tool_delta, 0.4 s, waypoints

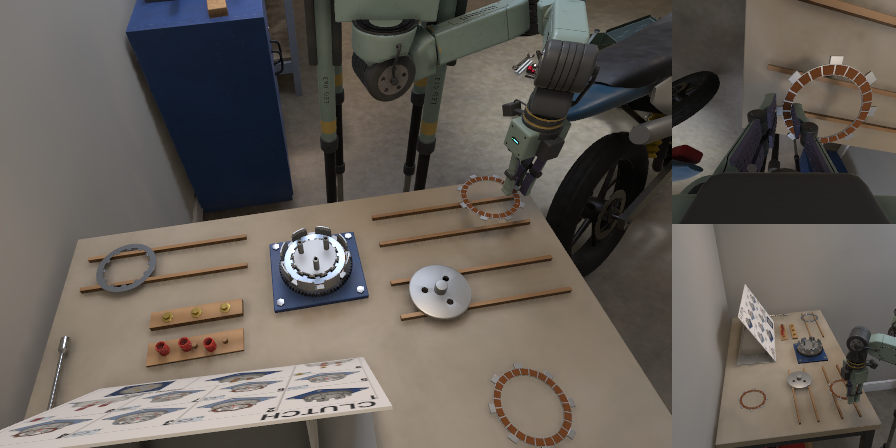R 328 581 570, 0 100 0, -93 0 -35, 19. Base. Camera 661, -3 77 64, 100 4 0

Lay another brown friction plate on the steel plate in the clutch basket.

R489578457499500464496 B500500500
